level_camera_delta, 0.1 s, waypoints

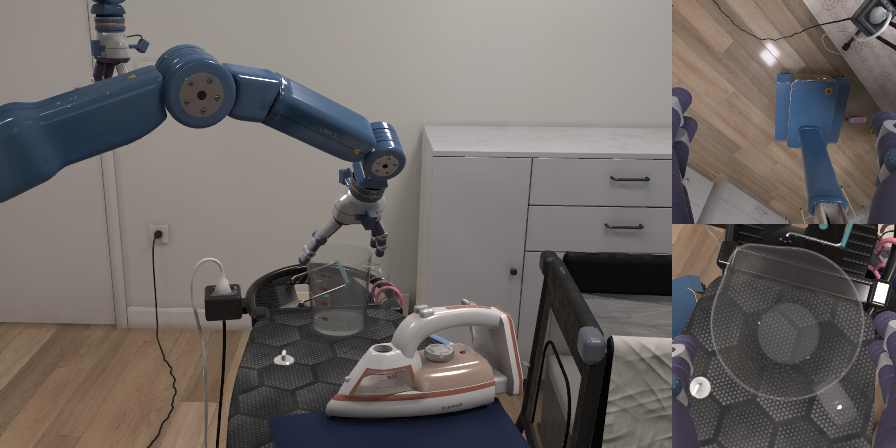R 15 446 1267, -24 87 44, 89 1 46, 126, tips 0 -74 146, 12 72 147, -12 72 147. L -452 231 1555, 0 100 0, 68 0 -73, 126, tips 0 75 145, 12 -74 147, -12 -74 147. Camera 1472, 0 30 95, 100 -1 0

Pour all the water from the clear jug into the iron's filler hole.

R495524515500500500485t500511503i500492503m500492503 L501500501
